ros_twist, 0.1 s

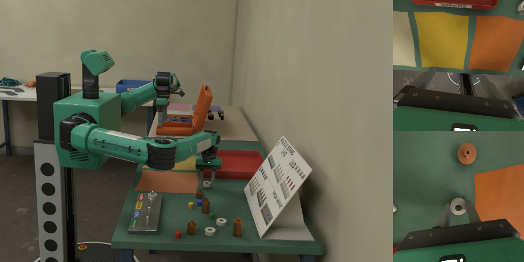R 601 -48 26, -1 0 -100, -99 -12 1, 37. L 351 182 239, 0 0 -100, 0 -100 0, 110. Base. Camera 684 -1715 713, -8 96 -26, 99 10 5

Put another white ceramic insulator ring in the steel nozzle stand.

right_twist: {linear: {x: -0.011, y: -0.006, z: 0.098}, angular: {x: 0.00, y: 0.00, z: 0.00}}
right_gripper: {position: 0.000}
left_twist: {linear: {x: 0.000, y: 0.000, z: 0.000}, angular: {x: 0.00, y: 0.00, z: 0.00}}
left_gripper: {position: 0.110}
cmd_vel: {linear: {x: 0.000, y: 0.000}, angular: {z: 0.00}}
